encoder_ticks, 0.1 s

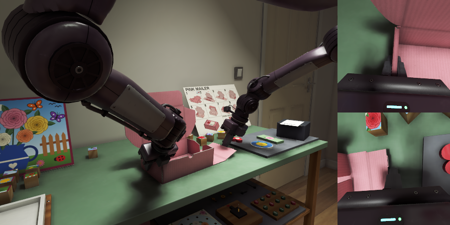R joints 23 42 -47 65 -40 -14 77, 512 -279 19, 32 27 -91, 6 -96 -27, 0. L joints 20 25 -74 78 21 -49 62, 493 91 30, 65 4 -76, 7 -100 0, 9. Torso joints 917. Base. Camera -93 346 323, 85 -49 -17, -50 -86 -3
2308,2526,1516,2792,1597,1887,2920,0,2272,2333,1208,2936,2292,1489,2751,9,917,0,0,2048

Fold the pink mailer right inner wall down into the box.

2314,2541,1505,2819,1589,1895,2944,20,2274,2320,1193,2903,2310,1510,2753,0,916,0,0,2048
